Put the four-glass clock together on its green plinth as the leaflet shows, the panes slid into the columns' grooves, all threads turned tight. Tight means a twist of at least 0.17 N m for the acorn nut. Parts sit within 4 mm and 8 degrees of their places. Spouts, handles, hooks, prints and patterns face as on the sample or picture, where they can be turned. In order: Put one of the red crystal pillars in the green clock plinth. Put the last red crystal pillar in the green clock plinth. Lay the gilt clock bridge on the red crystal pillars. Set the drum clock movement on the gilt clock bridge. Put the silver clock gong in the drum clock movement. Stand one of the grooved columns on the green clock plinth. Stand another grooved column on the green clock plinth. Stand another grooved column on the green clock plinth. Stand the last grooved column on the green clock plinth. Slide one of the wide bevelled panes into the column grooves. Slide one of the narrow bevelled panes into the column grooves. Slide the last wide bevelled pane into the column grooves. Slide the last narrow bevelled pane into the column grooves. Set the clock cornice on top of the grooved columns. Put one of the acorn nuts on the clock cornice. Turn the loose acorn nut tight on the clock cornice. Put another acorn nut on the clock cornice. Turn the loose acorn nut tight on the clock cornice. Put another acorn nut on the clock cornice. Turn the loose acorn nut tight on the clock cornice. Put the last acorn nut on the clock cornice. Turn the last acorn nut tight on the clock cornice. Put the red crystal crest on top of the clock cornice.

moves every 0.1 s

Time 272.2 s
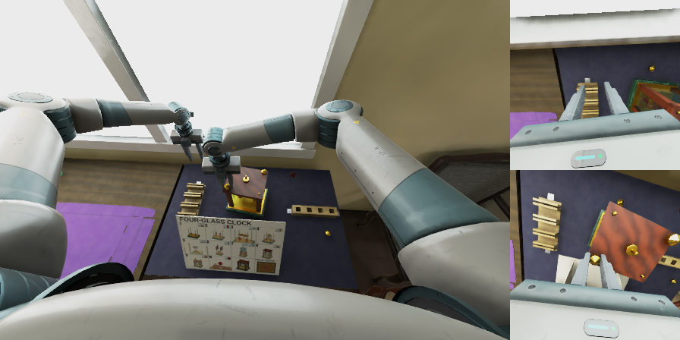C555 R469660340500600500600500494024e551572334 L425667384500600500600500505046e378561324

R500500498500564500500
R500500498500564500500e501517496
R500500498500564500500
R500500498500564500500
R500500498500564500500
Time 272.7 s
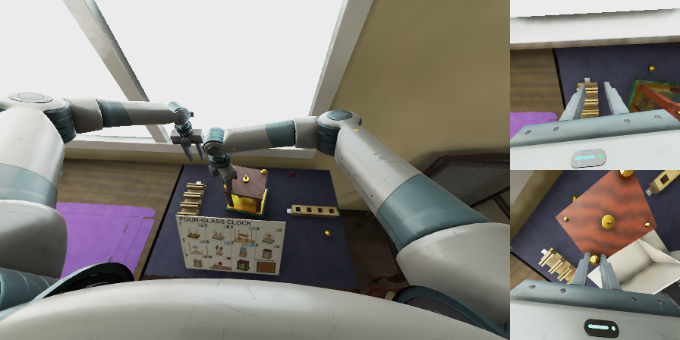C555 R469660339500600500550500413024e552578333 L425667384500600500600500505046e378561324

R500500499500565500500
R500500499500565500500
R499500499500564500500
R499500499500564500500
R499500499500564500500
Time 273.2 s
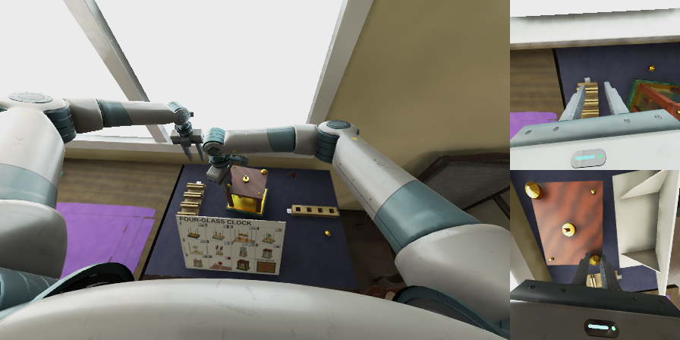C555 R469660339500600500454500411024e553585331 L425667384500600500600500505046e378561324

R500500500500564500500
R500500500500564500500
R500500500500564500500
R500500500500564500500
R500500500500564500500
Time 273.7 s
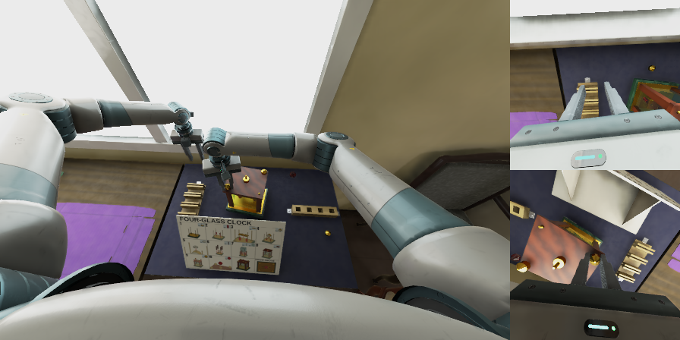C555 R469660339500600500401500489024e553592328 L425667384500600500600500505046e379561324

R500500500500564500500
R500500500500564500500e495523488
R501500500500565500500
R501500500500565500500
R501500500500561500500
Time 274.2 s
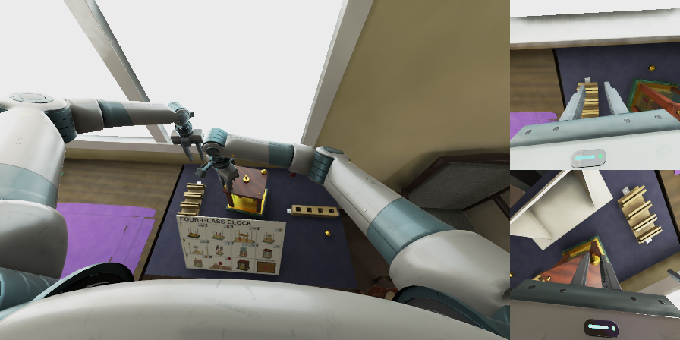C555 R469661339500600500437500578024e552602323 L425668384500600500600500505046e379561324

R501500500500542500500
R501500500500521500500
hold
hold
hold
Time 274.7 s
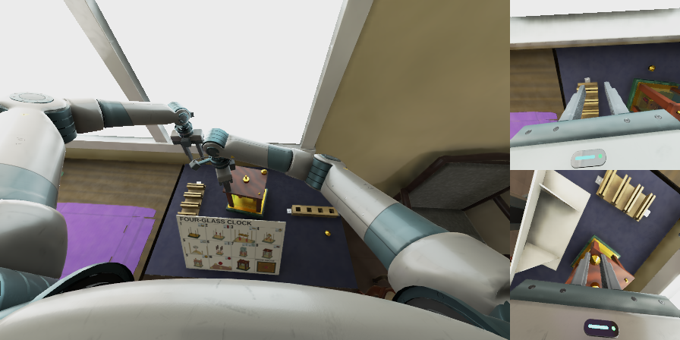C555 R469661340500600500470500595024e551606321 L425668384500600500600500505046e379561324

R502500499500477500513
R502500499500455500500
R501500499500440500500
R501498499500436500500
R501498499500436500500
